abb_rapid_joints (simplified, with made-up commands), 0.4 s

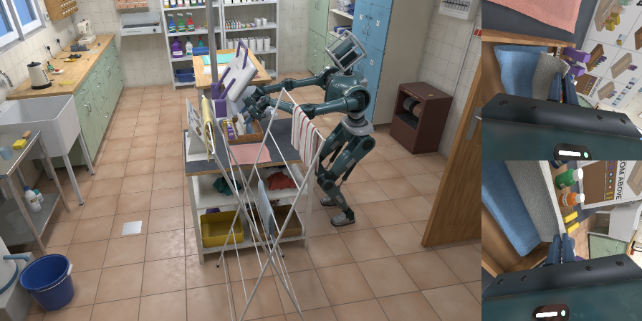R joints 74 26 -67 68 -138 65 132, 719 -182 116, 70 -1 -72, 72 0 70, 4. L joints 82 3 -80 52 42 -64 -34, 719 13 120, 71 0 -71, 71 0 71, 6. Torso joints 322. Base. Camera 1034 2109 1134, -11 -84 -52, -99 15 -4
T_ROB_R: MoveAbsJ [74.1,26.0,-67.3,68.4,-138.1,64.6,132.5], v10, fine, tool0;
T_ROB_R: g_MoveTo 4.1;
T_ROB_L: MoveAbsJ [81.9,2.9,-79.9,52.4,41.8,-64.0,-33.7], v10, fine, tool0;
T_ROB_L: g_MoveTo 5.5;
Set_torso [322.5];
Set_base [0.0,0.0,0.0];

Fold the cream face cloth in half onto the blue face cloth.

T_ROB_R: MoveAbsJ [71.8,28.5,-67.5,73.8,-139.0,66.0,135.2], v80, fine, tool0;
T_ROB_R: g_MoveTo 0.0;
T_ROB_L: MoveAbsJ [80.1,5.3,-80.4,58.3,40.8,-66.3,-30.7], v60, fine, tool0;
T_ROB_L: g_MoveTo 7.1;
Set_base [0.0,-0.1,0.0];
